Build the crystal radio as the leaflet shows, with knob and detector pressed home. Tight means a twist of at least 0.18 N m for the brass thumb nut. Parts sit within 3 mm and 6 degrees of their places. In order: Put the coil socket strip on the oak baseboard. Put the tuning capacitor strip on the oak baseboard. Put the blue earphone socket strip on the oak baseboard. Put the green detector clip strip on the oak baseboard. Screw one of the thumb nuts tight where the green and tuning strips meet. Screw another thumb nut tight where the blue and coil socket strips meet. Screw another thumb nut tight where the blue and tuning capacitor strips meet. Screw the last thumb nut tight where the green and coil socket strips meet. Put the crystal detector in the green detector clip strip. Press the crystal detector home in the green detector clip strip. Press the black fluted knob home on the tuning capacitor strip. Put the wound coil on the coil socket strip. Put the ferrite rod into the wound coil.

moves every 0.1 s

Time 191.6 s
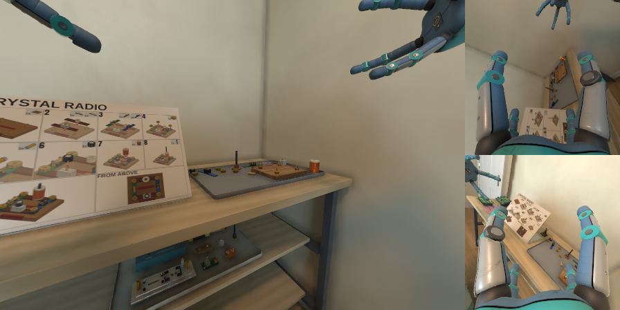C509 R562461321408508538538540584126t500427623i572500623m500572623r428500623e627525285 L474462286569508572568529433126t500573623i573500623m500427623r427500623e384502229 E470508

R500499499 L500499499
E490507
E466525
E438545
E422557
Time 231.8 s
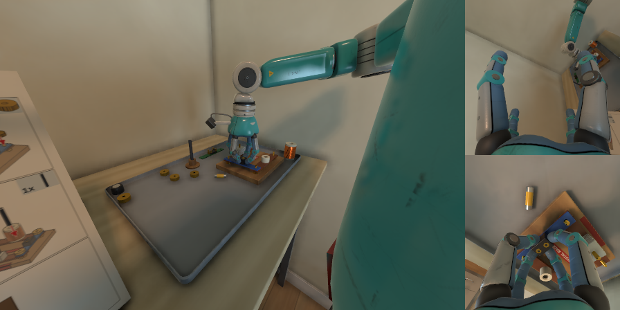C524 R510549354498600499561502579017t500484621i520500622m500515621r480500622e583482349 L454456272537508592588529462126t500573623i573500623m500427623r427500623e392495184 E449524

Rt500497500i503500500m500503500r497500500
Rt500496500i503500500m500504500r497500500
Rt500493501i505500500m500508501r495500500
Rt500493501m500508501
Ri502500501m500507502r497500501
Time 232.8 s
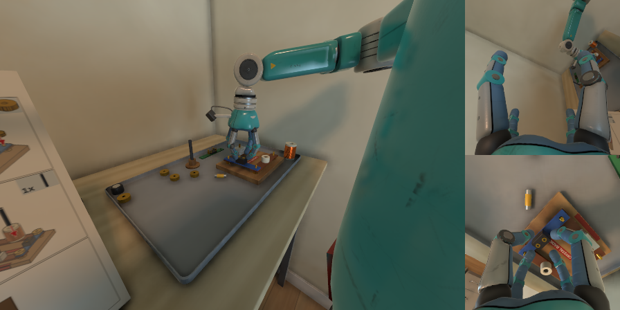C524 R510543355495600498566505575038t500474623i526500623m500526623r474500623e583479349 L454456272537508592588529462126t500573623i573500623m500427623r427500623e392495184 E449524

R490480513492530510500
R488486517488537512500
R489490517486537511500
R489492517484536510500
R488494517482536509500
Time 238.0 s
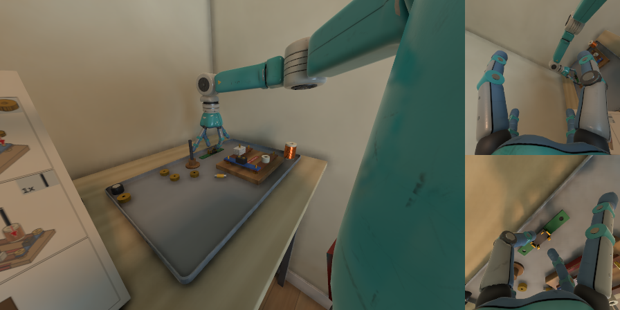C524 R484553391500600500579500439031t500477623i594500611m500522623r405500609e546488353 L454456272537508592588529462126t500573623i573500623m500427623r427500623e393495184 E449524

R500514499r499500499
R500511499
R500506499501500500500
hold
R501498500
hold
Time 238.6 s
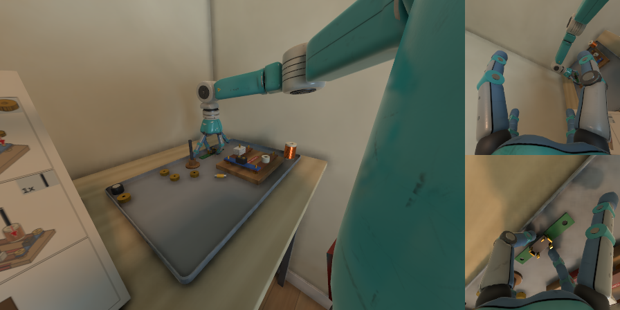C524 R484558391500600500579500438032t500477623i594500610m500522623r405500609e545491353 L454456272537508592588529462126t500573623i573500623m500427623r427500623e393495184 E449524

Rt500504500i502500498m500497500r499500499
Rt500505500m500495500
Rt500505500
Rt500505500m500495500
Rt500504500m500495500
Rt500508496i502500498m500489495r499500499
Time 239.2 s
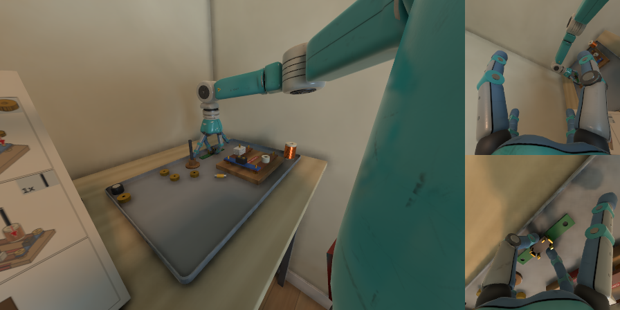C524 R484558391500600500579500438019t500484623i594500611m500517623r405500610e545491353 L454456272537508592588529462126t500573623i573500623m500427623r427500623e393495184 E449524

Rt500502500m500498500
Rt500505498m500493497
Rt500511495i500500499m500485492r501500501
Rt500516491i497500502m500478487r504500503
R501497499t500513492i496500503m500481489r506500505
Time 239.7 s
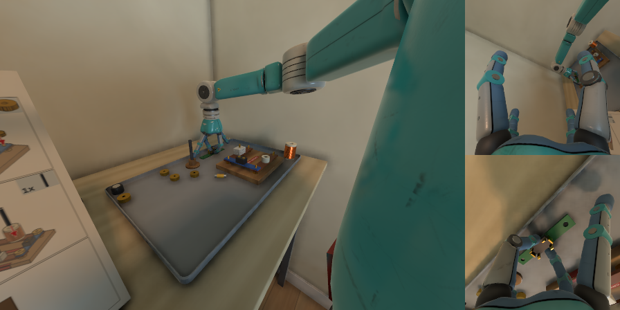C524 R484558391500600500579500438015t500486623i591500613m500514622r407500611e545491353 L454456272537508592588529462126t500573623i573500623m500427623r427500623e393495184 E449524

R501486499500499500500t500512494i496500503m500483491r506500505
R503473499500497500500t500511495i498500502m500484492r505500504
R511462496500489500500t500510495r504500503
R522458493500479500500m500485492r503500502
R533465491500468500500t500509495i499500500m500486493
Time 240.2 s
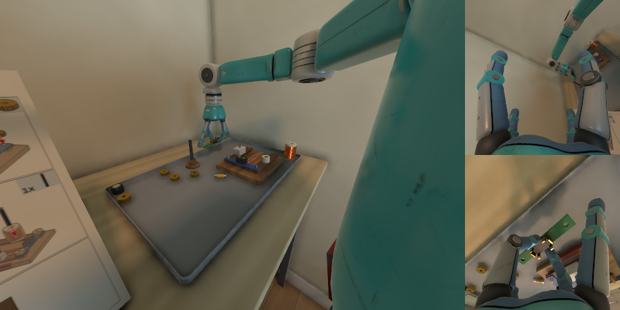C524 R489543389500600501588500452015t500486623i585500617m500515623r414500617e553483354 L454456272537508592588529462126t500573623i573500623m500427623r427500623e393495184 E449524

R539477489499461499500i499500501m500487494
R542487488499458499500t500508496i498500501m500488494r501500501
R542493488500457500500i496500502m500489494r502500501
R543498487500456500500t500507497i498500501m500489495
R543501487500456499500i497500501r501500500
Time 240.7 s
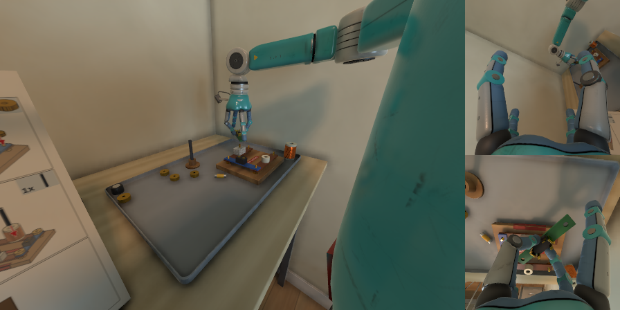C524 R511537383500600501596500528015t500486623i582500619m500515623r417500619e576474352 L454456272537508592588529462126t500573623i573500623m500427623r427500623e392495184 E449524

R541505488500457499500i497500502r502500501
R538509489499460500500m500490495r503500502
R529514492499470500500i496500502r504500502
R518517495500482500500t500506497i499500500m500491496
R508513498500492500500i501500499m500492496r501500500
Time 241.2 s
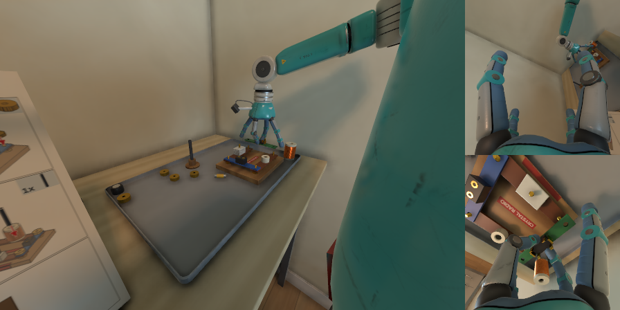C524 R528544379500600500563500578015t500486623i577500621m500515623r421500621e589467346 L454456272537508592588529462126t500573623i573500623m500427623r427500623e392495184 E449524

Ri500500499r501500500
Rr501500500
hold
hold
R499500499t500507497i499500501m500490496r501500501
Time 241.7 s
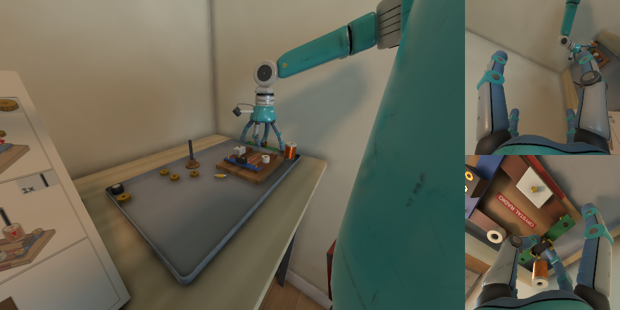C524 R528545378500600500561500579016t500486623i577500621m500515623r422500621e589467346 L454456272537508592588529462126t500573623i573500623m500427623r427500623e392495184 E449524

R499502499t500507496r502500501
R499503499
R500504499t500506497m500491496
R500504499
R501504500
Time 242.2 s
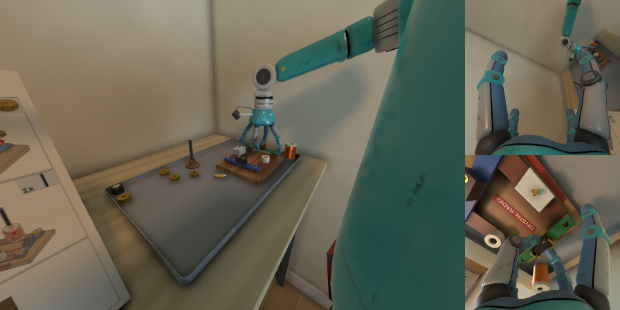C524 R528547378500600500561501579016t500486623i576500621m500515623r424500622e589469346 L454456272537508592588529462126t500573623i573500623m500427623r427500623e392495184 E449524

R501504500
R501503500i501500500r499500499
R500502499r498500499
R500502499t500505498i501500499
R501502499
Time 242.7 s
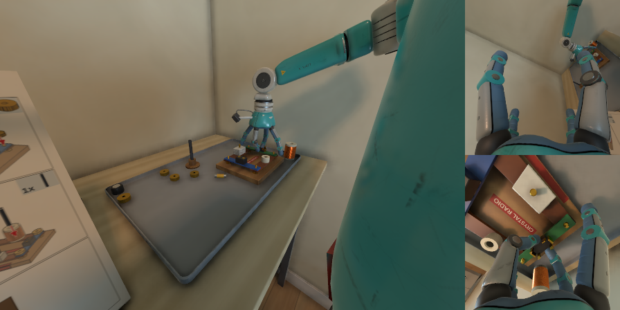C524 R528550378500600500561500579016t500486623i577500621m500515623r423500621e588470347 L454456272537508592588529462126t500573623i573500623m500427623r427500623e393495184 E449524

R501502500
R500501500i502500499m500492496r499500499
R500502500m500493497r498500499
Ri502500499
Rt500506497m500492496
R501501499
Ri499500501m500491496r501500501
R500499500t500508497i498500501m500489495r502500501
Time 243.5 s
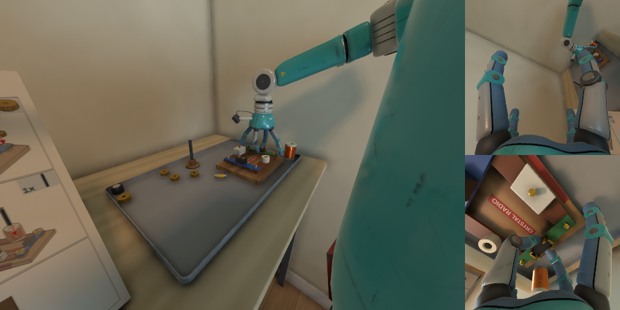C524 R528550378499600500561500579015t500486623i579500620m500515623r421500620e588471347 L454456272537508592588529462126t500573623i573500623m500427623r427500623e392495184 E449524

Ri497500502r503500502
Rt500508496
Ri498500501r502500501
R500499500
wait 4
Rt500504498m500494497
Rt500499500m500499500
Rt500498500m500502500
Rt500497500m500503500
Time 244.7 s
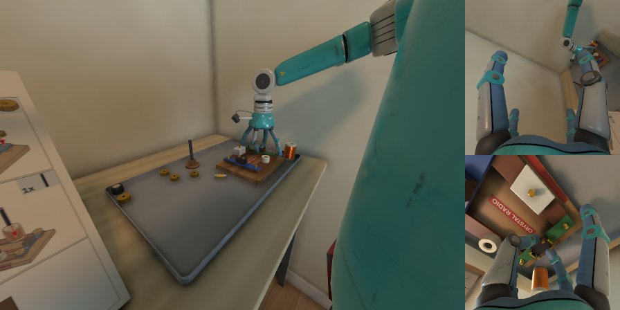C524 R528550378500600500561500579018t500484623i576500622m500516623r424500622e588471347 L454456272537508592588529462126t500573623i573500623m500427623r427500623e392495184 E449524

Rt500497500m500504500
Rt500495500i506500497m500505500r494500497
Ri512500493m500503500r488500493
Rt500497500i514500492m500502500r486500492
Ri513500492r487500492
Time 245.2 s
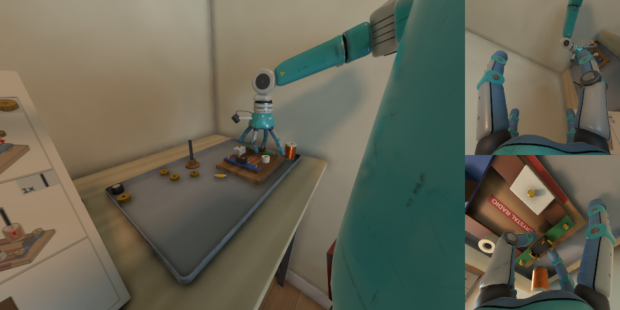C524 R527550378500600500561500579028t500479623i587500616m500521623r412500615e588471347 L454456272537508592588529462126t500573623i573500623m500427623r427500623e392495184 E449524

Ri510500493r490500493
R501493499i506500495r494500495
R501483499
R493474498500498503500i502500498r498500498
R482468498500495508500i503500497
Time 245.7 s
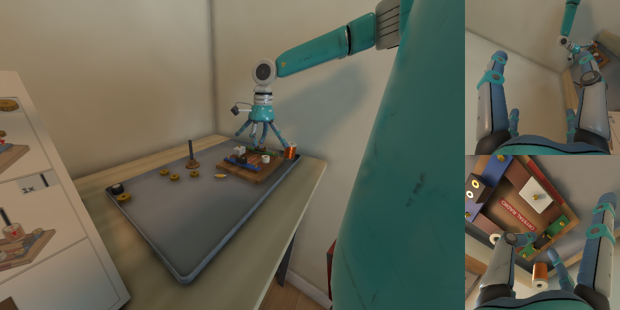C524 R525543378496600500560503580028t500479623i594500611m500521623r405500609e589468346 L454456272537508592588529462126t500573623i573500623m500427623r427500623e392495184 E449524

R470470497501493513500r499500499
R460478497501491517500
R452486496502489520500i502500498
R448492496503488522500
R447496496504488523500
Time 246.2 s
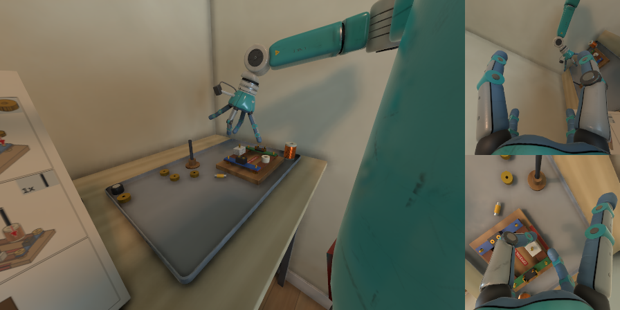C524 R500534376462593499540517590028t500479623i593500611m500521623r404500609e586469347 L454456272537508592588529462126t500573623i573500623m500427623r427500623e393495184 E449524

R446499496505488523500
R448500496506489522500
R450501496506490522500i502500498
R459501496506492518500
R471503497505495513500
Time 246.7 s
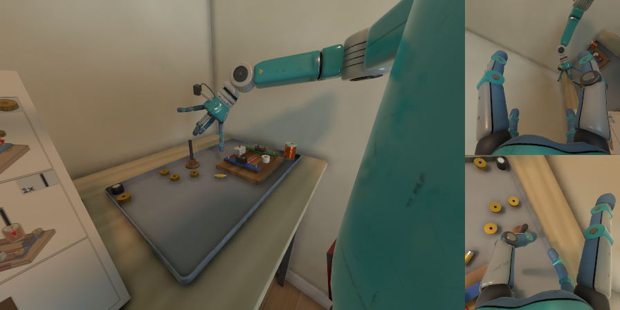C524 R474534374432573498516518597028t500479623i592500612m500521623r404500609e578484350 L454456272537508592588529462126t500573623i573500623m500427623r427500623e393495184 E449524

R483503498503497508500i502500498
R493501499
R499499500500500501500i502500498
Ri502500498
Ri502500498
Rt500497501i502500499m500503501r501500501
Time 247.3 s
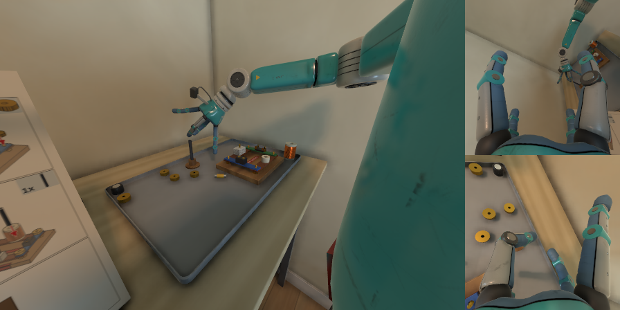C524 R471535374428569498514517598028t500479623i590500614m500521623r404500609e576487350 L454456272537508592588529462126t500573623i573500623m500427623r427500623e392495184 E449524

Rt500485504i497500502m500515504r506500505
Rt500469505i490500506m500533505r515500511
Rt500459501i484500509m500545500r520500513
Rt500464497i485500508m500539497r519500511
Rt500476495m500525495r512500506
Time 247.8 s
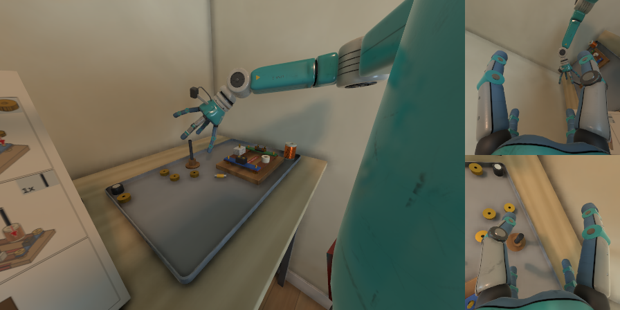C524 R471535374428569498514517598117t500435626i576500622m500566626r423500622e576487350 L454456272537508592588529462126t500573623i573500623m500427623r427500623e393495184 E449524

hold
Rt500495498
hold
R501496499t500504500i495500500m500497499r505500500
R501483497502498498500t500513500i488500500m500489500r513500500
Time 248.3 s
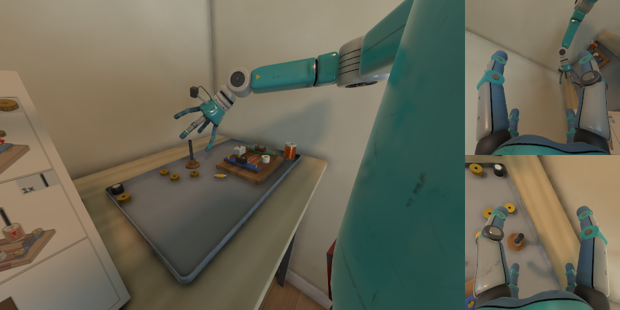C524 R471534374428570498513517598126t500430623i570500624m500570624r430500624e577487350 L454456272537508592588529462126t500573623i573500623m500427623r427500623e393495184 E449524

R501470494505495495500
R502465486511487489500t500510499i490500499m500489499r511500499
R503467477517479482500t500506499i490500499m500490499r511500499
R504477473520474477500t500505500i489500500m500490500r512500500
R504489471519471475500t500504500i488500500m500488500r512500500
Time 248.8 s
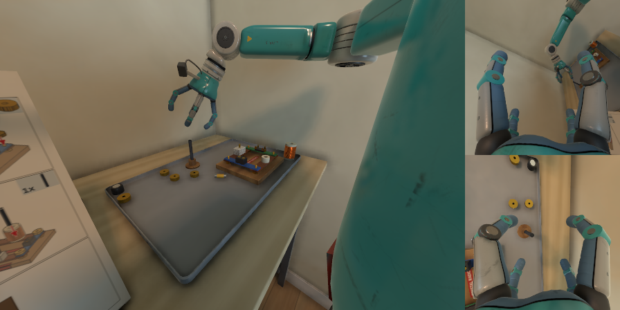C524 R473520364452588499480491598096t500444623i553500623m500554623r448500623e571476353 L454456272537508592588529462126t500573623i573500623m500427623r427500623e392495184 E449524

R503498471515468475500t500505500i488500500m500488500r513500500
R503506471512467475500t500506500i488500500m500488500r512500500
R503520472509468476500t500508500i488500500m500488500r512500500
R503534475506470478500t500509500i488500500m500488500r512500500
R503544482503478484500t500509500i488500500m500488500r512500500
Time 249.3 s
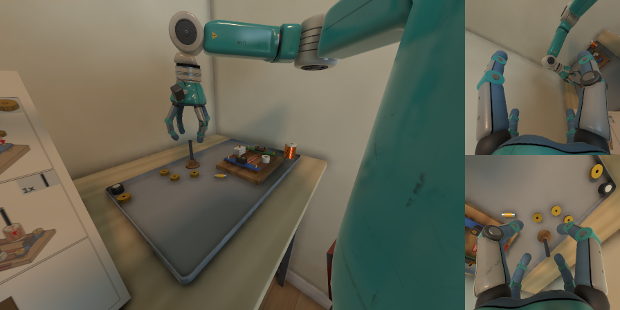C524 R475531350494600500426495567068t500455623i536500623m500537623r465500623e552478355 L454456272537508592588529462126t500573623i573500623m500427623r427500623e393495184 E449524

R502547490501488491500t500510500i488500500m500488500r511500500
R502540495500495496500t500512500i495500500m500495500r505500500
R501528498t500512500i495500500m500494500r505500500
R501514499500500500500t500512500i496500500
Rt500503499i491500498m500491498r508500498
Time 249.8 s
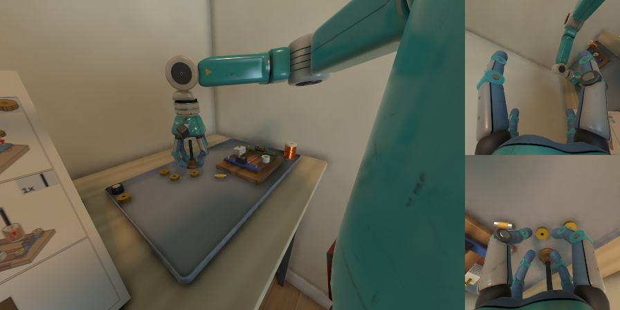C524 R476547348500600500421500561042t500471623i527500623m500527623r474500623e548486354 L454456272537508592588529462126t500573623i573500623m500427623r427500623e393495184 E449524

R500499500t500514494i475500489m500475489r524500489
Rt500504499i495500498m500495498r505500498
R501500500t500513496i486500494m500486494r514500494
R501506500t500495503i510500505m500510505r489500505
R501513501t500496503i511500505m500511505r488500505
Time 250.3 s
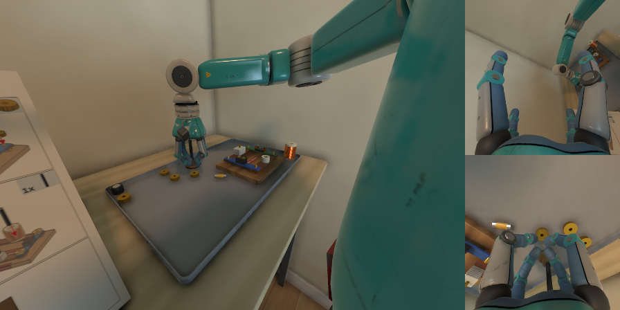C524 R475549348500600500421500561022t500479621i514500620m500514620r486500619e548487354 L454456272537508592588529462126t500573623i573500623m500427623r427500623e393495184 E449524

R501517501i513500505m500513505
R501517501
R500515500
R500511500r499500500
R500505499
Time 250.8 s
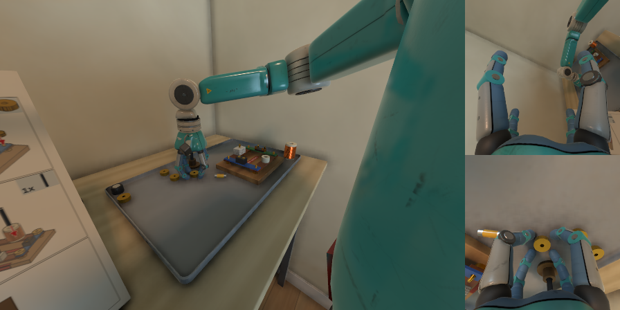C524 R475558349500600500421500561037t500475623i525500623m500525623r475500623e547491353 L454456272537508592588529462126t500573623i573500623m500427623r427500623e393495184 E449524

hold
hold
hold
Rt500506500i495500500m500494500r509500500
Rr510500500
Ri495500500r505500500
